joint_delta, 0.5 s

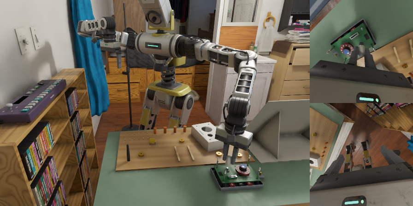R joints 110 41 -85 123 -67 96 -96, 320 -118 327, 0 0 -100, 0 -100 0, 110. L joints 68 79 -87 69 -87 71 -13, 384 584 87, 0 0 -100, -2 -100 0, 19. Torso joints 419. Base. Camera 1013 748 569, -71 -58 -40, -63 78 0

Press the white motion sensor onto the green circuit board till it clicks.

L479485494482505478495481 B500500500
